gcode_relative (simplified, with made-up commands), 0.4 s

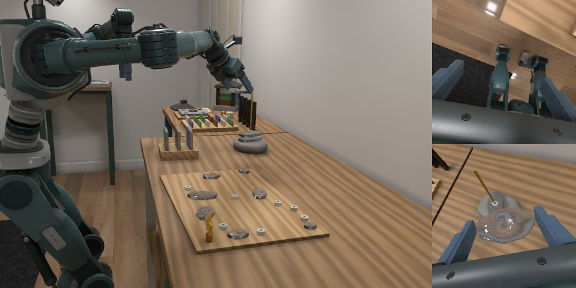R 613 -174 237, 66 25 -71, 35 -94 0, 83. L 309 170 250, 0 0 -100, 0 -100 0, 110. Base. Camera 19 -1359 387, 39 89 -25, 92 -39 2

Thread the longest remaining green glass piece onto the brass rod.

T1 G91 G1 X60.7 Y50.6 Z10.1 A-0.1 B-0.2 C-7.7 S69.5
